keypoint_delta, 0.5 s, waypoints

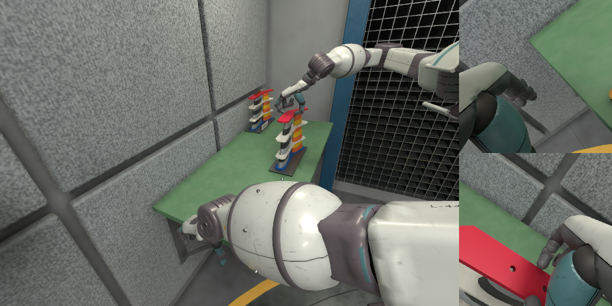R 271 356 991, -1 100 -1, -87 -1 49, 27, tips 24 24 135, 26 88 135, 9 56 79. L -124 559 407, 1 100 0, 80 -1 -60, 119, tips 21 14 152, 34 -128 154, 9 -130 155. Base. Camera 1422, -4 49 87, 100 8 0

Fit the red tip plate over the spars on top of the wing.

R500504500487499508513499493t502523492i503479490m500500500 Lt501500501i500498500m500500500 B500500500
